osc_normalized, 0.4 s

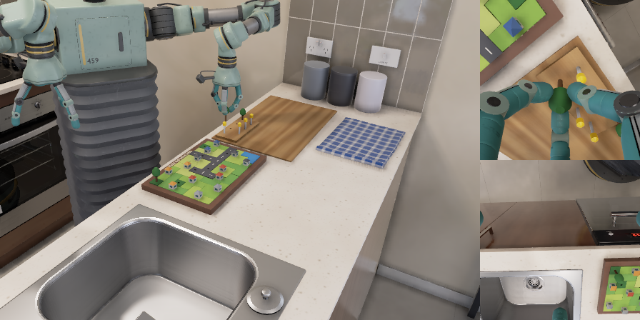R 425 -222 233, 0 0 -100, 0 100 0, 142, tips 0 -82 147, 71 41 147, -71 41 147. L 330 321 119, 0 1 -100, -91 -41 0, 17, tips 0 16 146, 14 -8 146, -15 -8 146. Base. Camera 1512 -333 694, -74 45 -49, 50 87 5

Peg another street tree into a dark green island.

[-0.001, -0.005, 0.000, 0.000, 0.000, 0.000, -1.00, 0.000, 0.000, 0.000, 0.000, 0.000, 0.000, 0.000, 0.000, 0.000, 0.441, -0.551, -0.016, 0.000, 0.000, 0.000, 0.96, 0.000, 0.000, 0.000, 0.000, 0.000, 0.000, 0.000, 0.000, 0.000, 0.000, 0.000, 0.000]
